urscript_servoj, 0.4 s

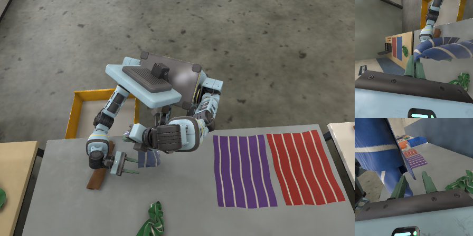R joints 102 17 -43 73 121 -74 -55, 585 21 1023, -20 96 -19, 98 20 -1, 42. L joints 157 6 -40 31 106 -104 -121, 546 43 1351, 6 -81 -59, -5 58 -81, 2. Torso joints 297. Base. Camera 707 327 2000, -41 -20 -89, -34 94 -5
servoj([1.7853, 0.2974, -0.7493, 1.2728, 2.1150, -1.2838, -0.9601]) # right
rq_move(159) # right
servoj([2.7406, 0.1038, -0.6998, 0.5412, 1.8484, -1.8234, -2.1194]) # left
rq_move(251) # left
set_torso([0.297])
set_base([0.000, 0.000, 0.0000])

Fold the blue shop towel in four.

servoj([1.7855, 0.2966, -0.7495, 1.2739, 2.1131, -1.2817, -0.9581]) # right
rq_move(182) # right
servoj([2.7405, 0.1040, -0.6997, 0.5411, 1.8484, -1.8237, -2.1207]) # left
rq_move(255) # left
set_base([0.000, 0.000, -0.0001])
